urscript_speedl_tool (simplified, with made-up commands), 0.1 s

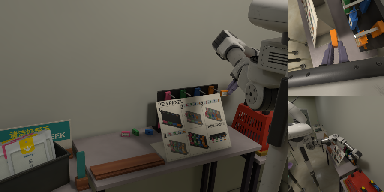R 446 481 1440, -61 77 -20, -31 1 95, 12. Base. Camera 702, 1 34 94, 100 -4 0

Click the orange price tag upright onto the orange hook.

speedl(in_tool([-0.044, 0.060, 0.046, 0.09, -0.03, -0.20]), a=5)
rq_move(255)
set_base([0.000, 0.000, 0.00])
